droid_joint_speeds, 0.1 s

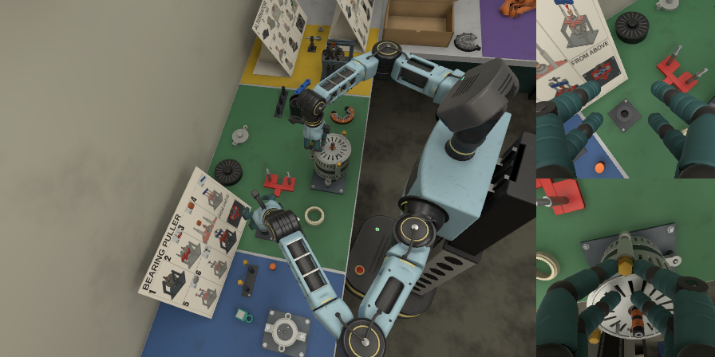R joints 88 20 -85 90 -87 97 -24, 451 -28 173, -9 -1 -100, 7 -100 1, 12, tips 19 -14 132, 19 14 131, -19 13 131, -19 -13 132. L joints 81 91 -76 126 -95 53 -77, 494 299 236, 61 -28 -74, -42 -91 0, 47, tips 19 32 131, 19 -32 131, -19 -32 131, -19 32 131. Torso joints 707. Base. Camera 168 585 1198, 32 -36 -88, -87 -48 -12

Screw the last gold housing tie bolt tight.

[0.00, -0.01, 0.00, -0.01, 0.00, 0.00, 0.00, 0.92, 0.000, 0.000, 0.000, 0.000, 0.013, 0.000, 0.000, -0.015, 0.000, 0.000, 0.015, 0.000, 0.00, 0.00, 0.00, 0.00, 0.01, -0.01, -0.01, 0.58, 0.000, 0.000, 0.000, 0.000, 0.000, 0.000, 0.000, 0.000, 0.000, 0.000, 0.000, 0.000, 0.000, 0.000, 0.000, 0.00]
